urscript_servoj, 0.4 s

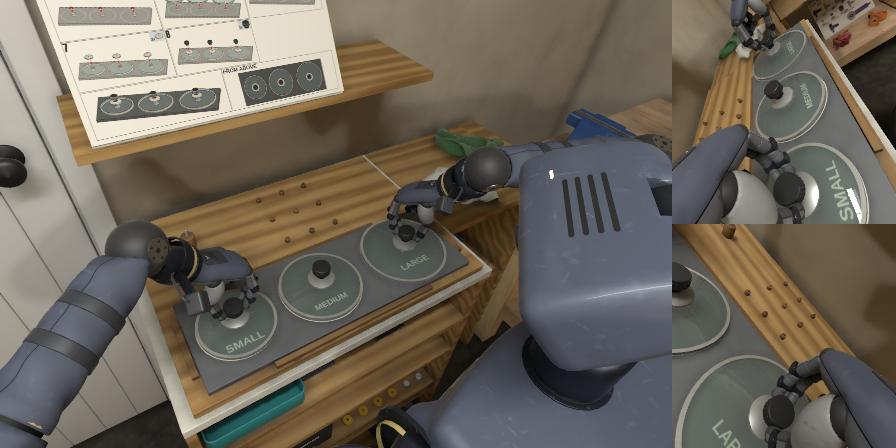R joints 108 64 -97 136 72 -69 58, 433 -177 84, 0 0 -100, 95 32 0, 25, tips 14 26 124, 24 66 126, 6 66 125, -9 40 58, -21 40 52. L joints 93 66 -84 115 114 -66 -33, 443 193 83, 0 1 -100, -19 98 1, 26, tips 15 -24 124, 23 -66 125, 6 -65 125, -10 -40 58, -21 -40 53. Torso joints 523. Base. Camera 11 306 671, 59 -43 -68, -54 -84 5
servoj([1.8819, 1.1229, -1.6882, 2.3777, 1.2501, -1.2095, 1.0175]) # right
rq_move(188) # right
set_thumb([0.014, 0.026, 0.124]) # right
set_index([0.024, 0.066, 0.126]) # right
set_middle([0.006, 0.066, 0.125]) # right
set_ring([-0.009, 0.040, 0.058]) # right
set_little([-0.021, 0.040, 0.052]) # right
servoj([1.6271, 1.1457, -1.4610, 2.0009, 1.9916, -1.1559, -0.5686]) # left
rq_move(186) # left
set_thumb([0.015, -0.024, 0.124]) # left
set_index([0.023, -0.066, 0.125]) # left
set_middle([0.006, -0.065, 0.125]) # left
set_ring([-0.010, -0.040, 0.058]) # left
set_little([-0.021, -0.040, 0.053]) # left
set_torso([0.523])
set_base([0.000, 0.000, 0.0000])

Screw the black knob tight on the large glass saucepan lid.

servoj([1.8914, 0.8523, -1.6791, 2.3767, 1.2001, -1.7116, 1.8649]) # right
rq_move(227) # right
set_thumb([0.015, 0.031, 0.123]) # right
set_index([0.023, 0.063, 0.125]) # right
set_middle([0.006, 0.064, 0.124]) # right
set_ring([-0.010, 0.041, 0.056]) # right
set_little([-0.021, 0.041, 0.051]) # right
servoj([1.5697, 0.9434, -1.4002, 1.7404, 2.2188, -1.5430, -1.2536]) # left
rq_move(225) # left
set_thumb([0.015, -0.028, 0.123]) # left
set_index([0.023, -0.064, 0.124]) # left
set_middle([0.006, -0.063, 0.124]) # left
set_ring([-0.010, -0.041, 0.056]) # left
set_little([-0.021, -0.041, 0.052]) # left
set_base([0.000, 0.000, -0.0002])
